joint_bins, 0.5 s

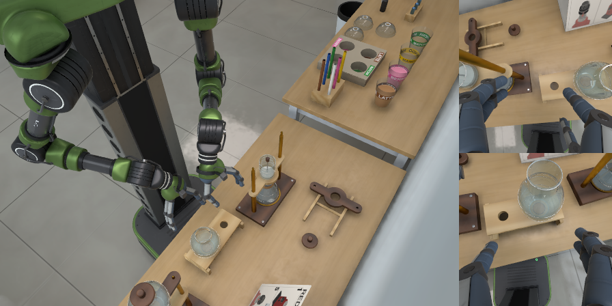R joints -31 -44 126 -154 43 -84, 282 -113 135, 52 -7 -85, 1 -100 8, 124, tips 0 -71 146, 12 70 147, -12 70 147. L joints -42 -20 128 12 -71 116, 359 16 207, 46 12 -88, -7 -98 -17, 89, tips 0 54 146, 12 -52 146, -12 -52 146. Torso joints 691. Base. Camera 854 -381 1286, -45 39 -80, 71 70 -6

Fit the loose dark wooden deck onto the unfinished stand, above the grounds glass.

128 128 128 128 128 129 251 128 128 128 128 128 128 128 128 128 194 172 102 188 93 75 181 128 128 128 128 128 128 128 128 128 128 128 128 128
